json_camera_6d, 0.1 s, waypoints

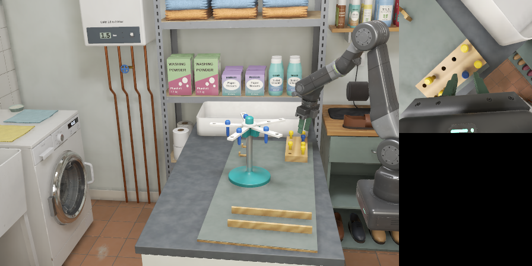R 473 -16 2003, -7 88 47, 75 -27 61, 37. Base. Camera 819, -4 -93 -36
{"arm": {"position": [0.473, -0.016, 2.003], "rotation": [-0.659, -0.400, 0.636, 0.748, -0.265, 0.608], "gripper": 0.037}, "base": [0.000, 0.000, 0.000]}

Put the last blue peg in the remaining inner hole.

{"arm": {"position": [0.474, -0.002, 2.008], "rotation": [-0.660, -0.402, 0.634, 0.747, -0.268, 0.608], "gripper": 0.037}, "base": [0.000, 0.000, 0.000]}
